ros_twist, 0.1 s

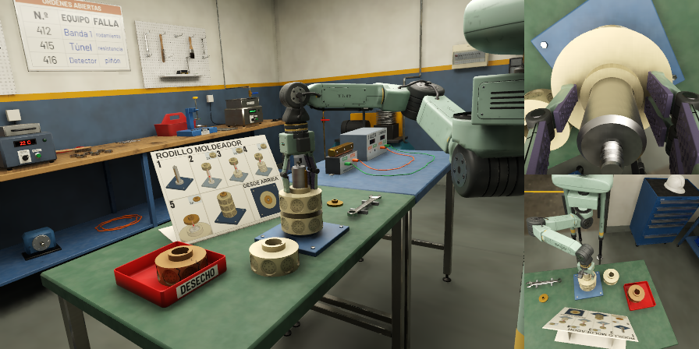R 673 75 955, 0 0 -100, -31 -95 0, 66. Base. Camera -29 759 1213, 77 -60 -22, -63 -77 -8

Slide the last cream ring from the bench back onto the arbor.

twist: {linear: {x: 0.000, y: 0.000, z: 0.031}, angular: {x: 0.00, y: -0.01, z: 0.17}}
gripper: {position: 0.076}
cmd_vel: {linear: {x: 0.000, y: 0.000}, angular: {z: 0.00}}
